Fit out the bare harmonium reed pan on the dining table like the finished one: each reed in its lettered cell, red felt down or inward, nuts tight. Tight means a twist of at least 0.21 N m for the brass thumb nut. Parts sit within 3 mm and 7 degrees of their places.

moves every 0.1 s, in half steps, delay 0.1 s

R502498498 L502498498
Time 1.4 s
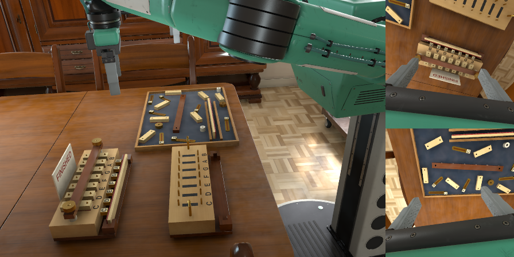C528 R480575561501600500516500401110e541532629 L451567436500600500517500401110e522525376

B497504500
B491514500
B482527500
B475537500
B470544500
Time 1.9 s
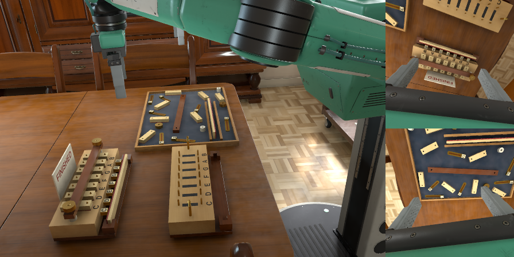C528 R488575552501600500516500401110e550532620 L460568427500600500517500401110e531525366

B470545500
B472541500
B478532500
B486520500
hold
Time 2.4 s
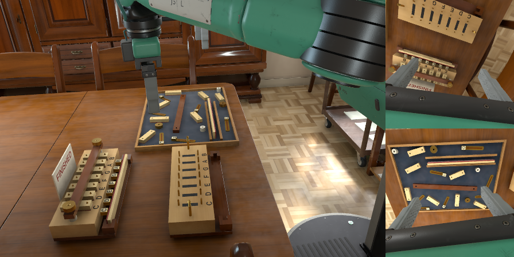C528 R505574535501600500516500401110e564532605 L476567410500600500517500401110e545525352

hold
L500500506
hold
hold
hold
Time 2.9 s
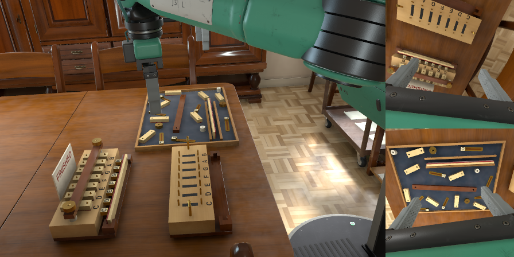C528 R505575535501600500516500401110e566532603 L476567410500600500517500401110e547525350

hold
hold
hold
hold
R498502494500506500460 L512494488500498500500
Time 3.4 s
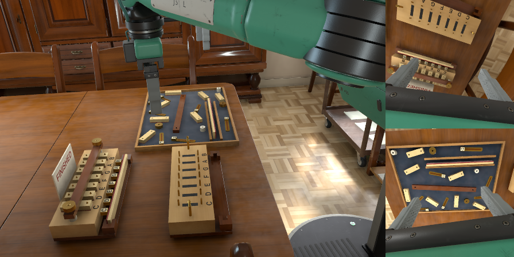C528 R505575535501600500516500401110e566532603 L476568410500600500517500401110e547525350

R490510490500514500460 L523492475
R485518483500524500460 L537486455500494500500
R479524479500534500460 L552482438500492500500
R475526477500538502472 L562478426502490500500
R473526477500538502500 L567476422500488500500e560492428
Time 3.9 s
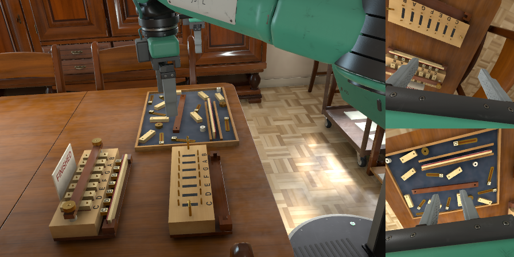C528 R500580532501600500495500400029e562532601 L485565399500600500522500402110e553524341

R475528479500536500500 L569476422500488500500e562490434
R475528479500536500500 L569476422500490498500
R475528477500536502500e473486477 L567476422500490498500
R473528477500538502500 L567476420500490498500
R473526479500538502500 L569476422500490500500
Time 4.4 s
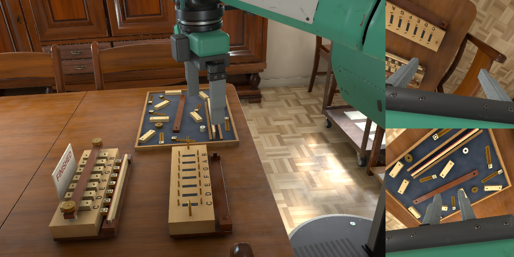C528 R492588526501600500461500408029e555529596 L503559379500600500532500405110e571523321

R475528479500536500500 L569476422500488500500
R475528479500536500500 L567476422500488498500e572508454
R475528479498536502500 L567476422500490498500e571508460
R473528479498538502500 L569476422500490498500
R475528479500538500500 L569476424500488500500
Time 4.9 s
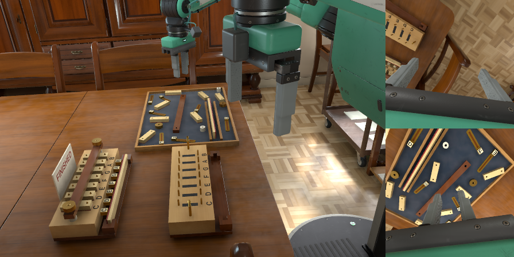C528 R484597520501600500429500430029e546529588 L522552355500600501542501409110e595527305

R473528479500536500500 L560478432498490500500
R473528481500536502500 L550482442498492498500
R473528481500536502500e471498469 L535486459500494498500
R475528481500538500500e471498467 L523492475
R475528479500538500500e471502467 L514494486500498500500
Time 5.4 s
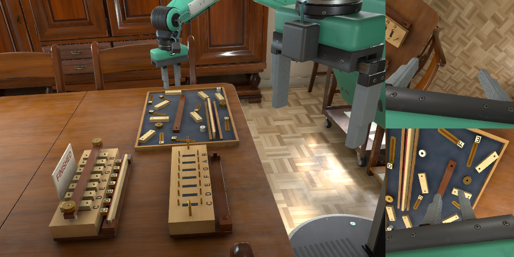C528 R476605514501600500409501459029e538529580 L534548341500600501548501412110e608532300

R473528479500536502500 L508496494
R475528481500536502500
R475528481500536500500
R475528481498536500500
R475528481500536502500 L502498500
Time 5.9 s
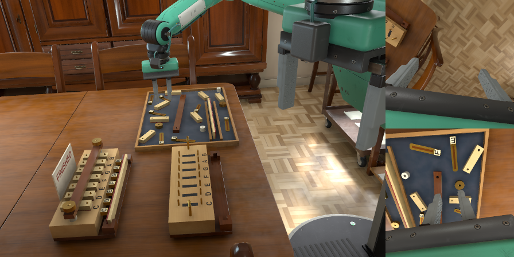C528 R469612509501600500401501490029e532531573 L535548340500600501549501413110e609532299

R475528481500536502500
R473528479500538500500
R473528479500538500500e473512459
R475528479500536500500e475510459
R475530481500536502500e477516463
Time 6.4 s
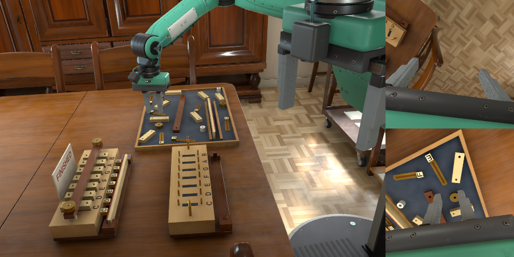C528 R461621503501600501404501528029e525534562 L535548340500600501549501413110e609532299

R477532483500534502500e479520465
R482528487498524500500e483518471
R490520492498516500500
R496512498500508502500
R500508500500504502500
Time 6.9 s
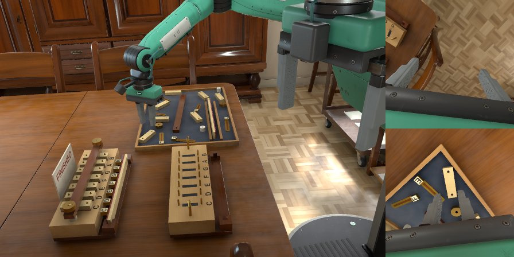C528 R456628500500600500412500547029e521538557 L535548340500600501549501413110e609532299

hold
R500500500500500500500
hold
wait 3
R504496502 L504496504
hold
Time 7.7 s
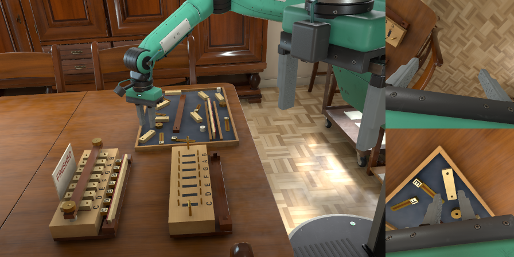C528 R456629499500600500412500548029e521538556 L535548340500600501549501413110e609532299

L504496502
R502498502
hold
hold
R504510506
R504522510502500500500
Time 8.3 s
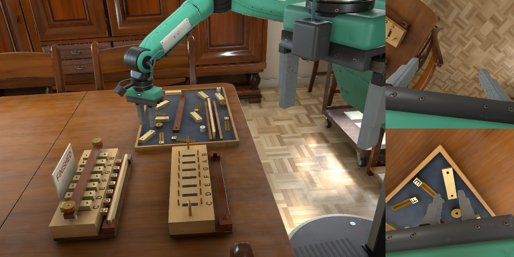C528 R456629500500600500412500548029e521538557 L535547340500600501549501413110e609532299

R502532508
R500534504
R502530502
R502522502
R502514502
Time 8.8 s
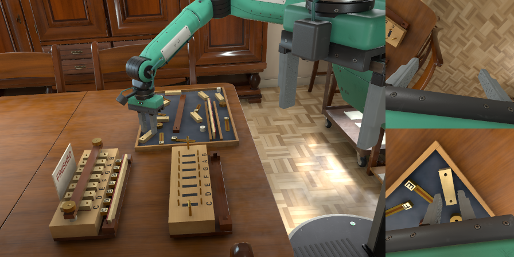C528 R456638501501600501412500548029e520543556 L535547340500600501549501413110e609532299

R502508500
hold
R502500502
R502498502500500500471
hold
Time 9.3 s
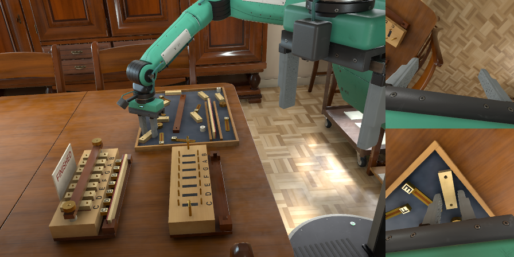C528 R456639501500600501412500548029e520543556 L535547340500600501549501413110e609532299

hold
hold
hold
R502486502
R502470500
R506452490500504500500
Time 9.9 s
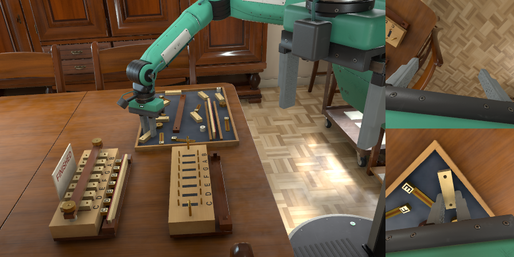C528 R456638501500600501412500548019e520543556 L535547340500600501549501413110e609532299

R513438474500508500500
R522440447500516500500e497464474
R533454423500524500500e491466458
R539472409500528500500e486474446
R539482403498528500500e484482439 L502498502
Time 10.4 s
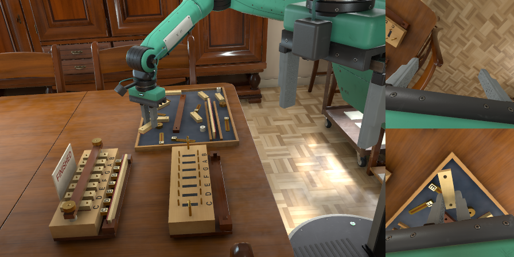C528 R462624487500600501420499560019e519533549 L535547340500600501549501413110e609532299

R539488401498530500500
R541490403498530500500
R541492405500528500500
R539492405500528500500
R539492405498530500500
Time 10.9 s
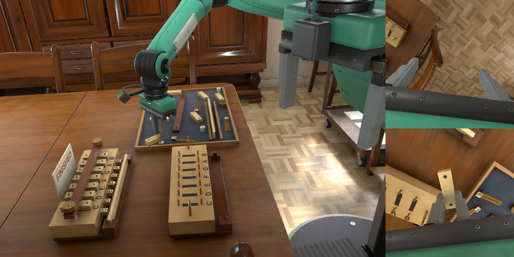C528 R471622463500600501437499578019e516529535 L535547340500600501549501413110e609532299

R539490405498530500500e497488422
R541490403500530500500
R541490403500530500500
R539490403498530500500
R539490405498528500500
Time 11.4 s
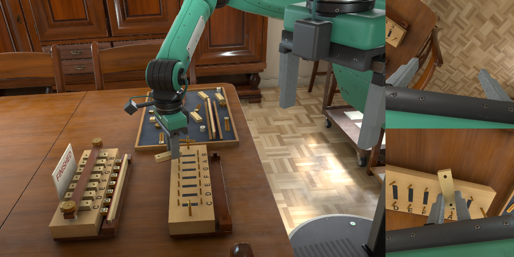C528 R482620433501600501465499594019e516526509 L535548340500600501549501413110e609532299

R539492405500528500500
R539494405500530502500
R537496413500526502500
R532498425498522500500
R522502449498516500500
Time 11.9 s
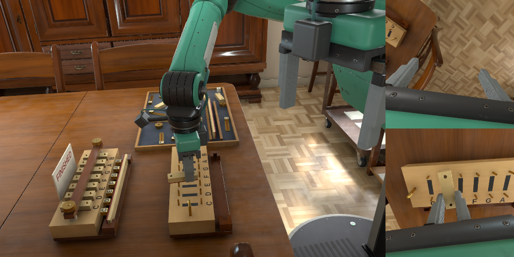C528 R492618408500600501490499600019e520528488 L535548340500600501549501413110e609532299

R515506470500510500500
R508506486500506500500
R504504494
R502502500
hold
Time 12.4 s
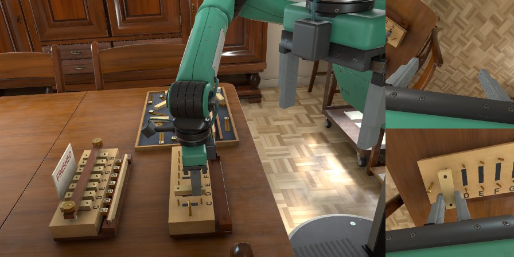C528 R495620401501600501498499600019e521530483 L535547340500600501549501413110e609532300

hold
hold
R500506502
R500516504e500510490
R500524504
R500524502
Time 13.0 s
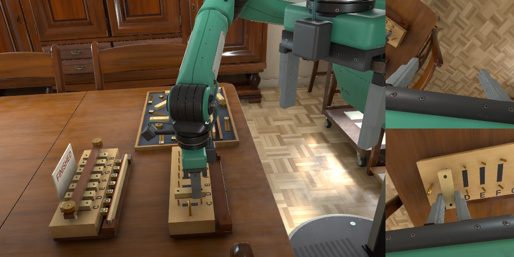C528 R494623401501600501497499600019e521531482 L535547340500600501549501413110e609532299

R500522502
R502520502
R502514502
R502508502
hold
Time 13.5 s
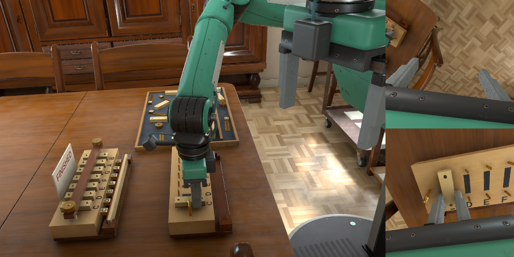C528 R494628401500600501497499600019e521534481 L535548340500600501549501413110e609532299

hold
R502498502500500500510
R502498502500500500505
hold
hold
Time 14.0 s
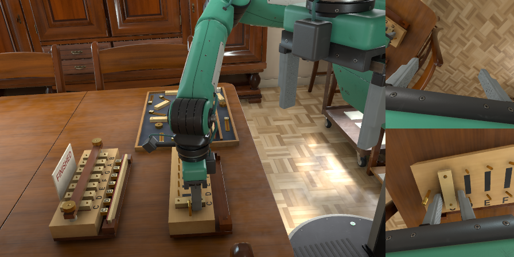C528 R494629401501600501497499600029e521534481 L535548340500600501549501413110e609532299

hold
hold
hold
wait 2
R502486502
R502472502
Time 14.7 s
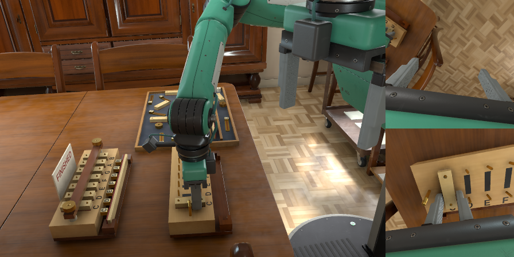C528 R494629401501600501497499600024e521534481 L535547340500600501549501413110e609532299

R502458504
R502452504
R502448508
R501446518500498500540
R502454548500496500540
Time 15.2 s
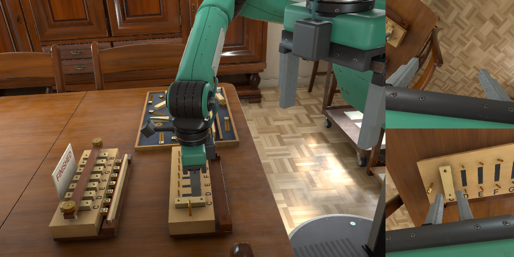C528 R494618402500600501497499600024e521528484 L535547340500600501549501413110e609532299

R501468580500494500540
R501486600500492500529
R503498606500492500500
R503506606500492498500e495482588
R503510606500492498500
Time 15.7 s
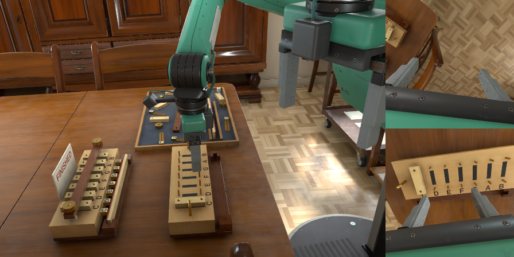C528 R494612423500600501492499600076e520518504 L535547340500600501549501413110e609532299

R502512608500492500500
R500510608500492500500
R501510606500490500500
R500510608502490500500
R503512606502492500500e509524598
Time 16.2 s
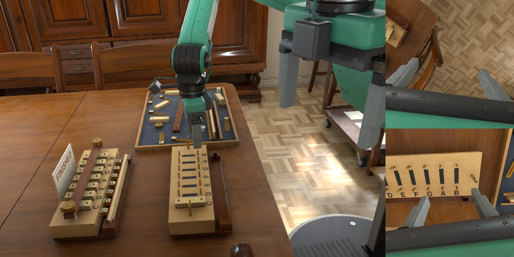C528 R494615451500600500483500599076e521516529 L535547340500600501549501413110e609532299

R503512606500492500500e513534604
R500512608500492500500e518544611
R500510608500492500500e527540603
R502512608502492500500e533542599
R503512606502492500500e539546597
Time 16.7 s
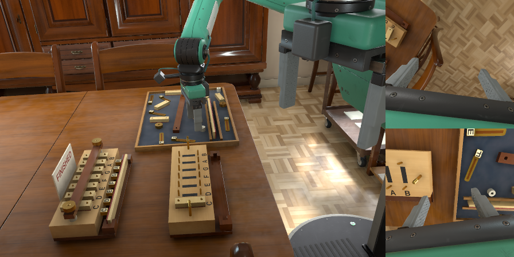C528 R495619483500600500475500597076e528526564 L535548340500600501549501413110e609532299

R501512606500492500500e545542592
R500512608500492500500e551548590
R503512606500492500500e553544580
R503514606502492500500
R501520596502492500500e550538558
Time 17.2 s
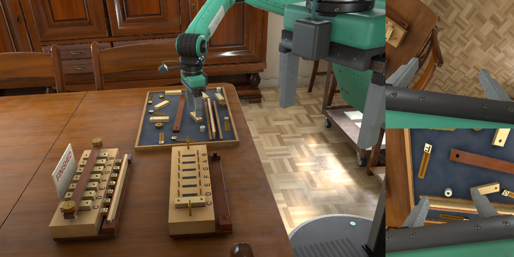C528 R495623512500600500467500594076e543537588 L535547341500600501549501413110e609532299

R501524582500494500500e544542547
R502524558500496500500e531532533
R501518534
R502514514502498500500
R502510504
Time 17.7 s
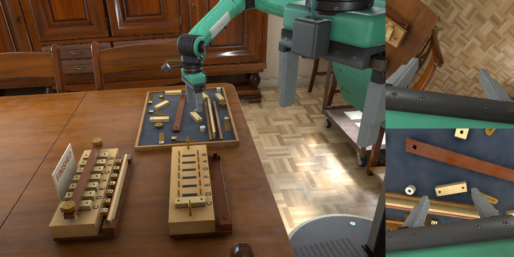C528 R495629528500600500463500593076e551544596 L535547341500600501549501413110e609532299

hold
hold
hold
R502510500
R502522500
